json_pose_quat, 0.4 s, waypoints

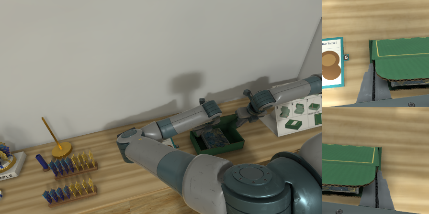R 603 -113 923, 43 1 -90, -8 -100 -5, 2. L 605 114 922, 43 -2 -90, 7 -100 5, 2. Base. Camera -53 408 1645, 79 -12 -60, -22 -97 -8
{"right": {"position": [0.603, -0.113, 0.923], "rotation": [0.014, -0.974, 0.042, -0.220], "gripper": 0.002}, "left": {"position": [0.605, 0.114, 0.922], "rotation": [0.017, 0.975, 0.037, 0.218], "gripper": 0.002}, "base": [0.000, 0.000, 0.000]}

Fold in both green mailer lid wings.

{"right": {"position": [0.597, -0.114, 0.915], "rotation": [0.017, -0.966, 0.042, -0.256], "gripper": 0.000}, "left": {"position": [0.598, 0.115, 0.914], "rotation": [0.021, 0.967, 0.035, 0.250], "gripper": 0.001}}
